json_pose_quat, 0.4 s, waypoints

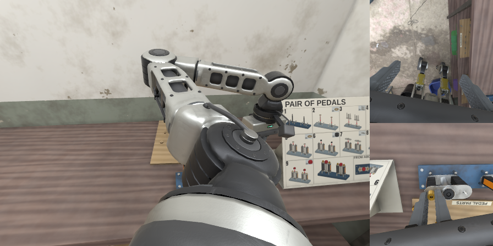R -52 -488 136, 0 0 -100, 84 54 0, 14. L 452 109 357, 0 0 -100, 0 -100 0, 110. Base. Head -74 32. Camera 64 -87 457, 23 -82 -52, -96 -27 0
{"right": {"position": [-0.052, -0.488, 0.136], "rotation": [0.001, 0.478, 0.878, 0.001], "gripper": 0.014}, "left": {"position": [0.452, 0.109, 0.357], "rotation": [0.000, 1.000, 0.000, 0.000], "gripper": 0.110}, "base": [0.000, 0.000, 0.000], "head": [-1.299, 0.550]}

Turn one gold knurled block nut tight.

{"right": {"position": [-0.052, -0.487, 0.136], "rotation": [0.000, 0.807, 0.590, 0.000], "gripper": 0.008}, "head": [-1.297, 0.550]}
